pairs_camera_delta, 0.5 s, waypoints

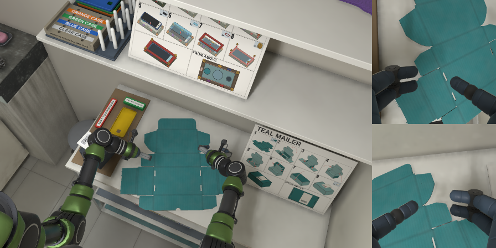R 124 107 1429, 1 -26 96, 95 30 8, 43, tips 0 -31 129, 12 30 130, -12 30 130. L -190 128 1402, 33 22 92, 87 32 -39, 44, tips 0 31 130, 12 -30 131, -12 -30 131. Base. Camera 1407, 5 -50 -87

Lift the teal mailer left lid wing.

R: position x=-1 y=+26 z=+46 grip=+1 thumb thumb_x=+0 thumb_y=-1 thumb_z=+0 index index_x=+0 index_y=+1 index_z=+0 middle middle_x=+0 middle_y=+1 middle_z=+0 | L: position x=-1 y=+26 z=+45 grip=-1 thumb thumb_x=+0 thumb_y=+0 thumb_z=+0 index index_x=+0 index_y=+0 index_z=+0 middle middle_x=+0 middle_y=+0 middle_z=+0 | base forward=+0 left=+0 turn_left=+0.0
